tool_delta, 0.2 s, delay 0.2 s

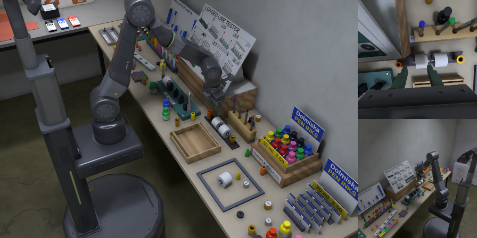R 161 982 1206, 16 98 8, 45 0 -90, 46. Base. Camera 1088, 0 65 76, 100 1 0

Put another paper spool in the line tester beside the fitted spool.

R502513509500500500500 B500500500
